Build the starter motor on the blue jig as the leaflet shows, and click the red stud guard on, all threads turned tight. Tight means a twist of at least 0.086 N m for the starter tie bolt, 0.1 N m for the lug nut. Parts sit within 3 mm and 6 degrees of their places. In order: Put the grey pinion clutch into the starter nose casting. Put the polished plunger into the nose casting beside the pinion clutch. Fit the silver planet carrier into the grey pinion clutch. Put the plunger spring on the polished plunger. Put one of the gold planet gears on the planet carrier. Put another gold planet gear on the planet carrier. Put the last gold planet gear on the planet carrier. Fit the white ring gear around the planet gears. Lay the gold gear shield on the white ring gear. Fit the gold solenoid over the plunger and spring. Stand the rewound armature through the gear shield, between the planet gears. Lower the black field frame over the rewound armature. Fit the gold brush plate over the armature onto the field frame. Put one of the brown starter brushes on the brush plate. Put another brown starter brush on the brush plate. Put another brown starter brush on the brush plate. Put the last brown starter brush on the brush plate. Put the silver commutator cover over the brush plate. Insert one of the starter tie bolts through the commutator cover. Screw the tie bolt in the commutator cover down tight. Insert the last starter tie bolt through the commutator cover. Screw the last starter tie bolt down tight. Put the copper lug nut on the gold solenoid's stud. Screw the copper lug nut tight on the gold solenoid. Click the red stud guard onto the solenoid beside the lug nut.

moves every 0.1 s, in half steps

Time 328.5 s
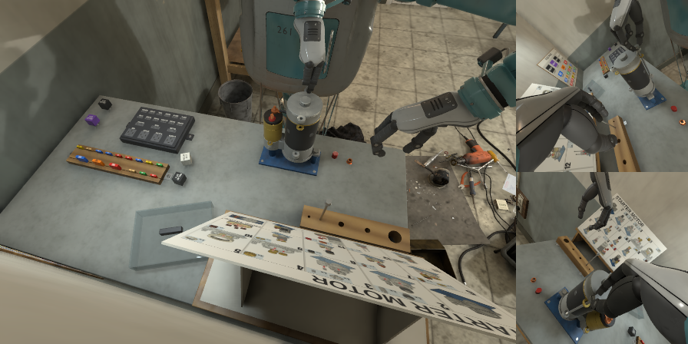C559 R527602375500600498494498400002t515535624i516559626m507544565e455541391 L563599325500600500600500498036t515479624i524428625m506428625e637562371

R498500501500394500500t500498500i500502500
R500500500499394498500t500496500i500504500e406540527
R500500500499398498500t500497500
R499500498500404500500m500500501
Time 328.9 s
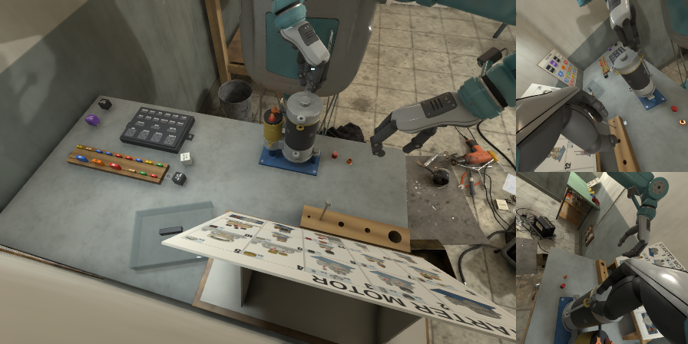C559 R527602375501600499570499428008t515531624i516564626m507544565e436549396 L563599325500600500600500498036t515479624i524428625m506428625e637562371

R499500498500408500500m500500502
R499500498500408500500t500499500i499500500
R499500498500404500500m500498505e509574482
R499500498500398500500
